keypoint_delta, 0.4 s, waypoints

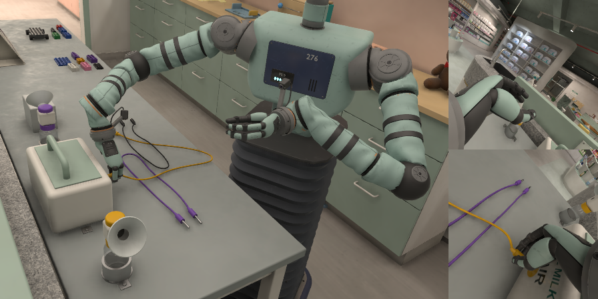R -235 659 928, -14 95 28, 55 31 -78, 9, tips 13 27 105, 18 48 105, 3 49 105. L 59 394 781, -100 8 -2, -1 6 100, 26, tips 13 -20 104, 18 -58 105, 3 -59 105. Base. Camera 708, 6 51 86, 99 -11 0

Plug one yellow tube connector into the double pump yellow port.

R498500499505503492495497506t501510497i499494498m501496498 L500500500500500504500500495t500501500i500500500m500500500 B500500500
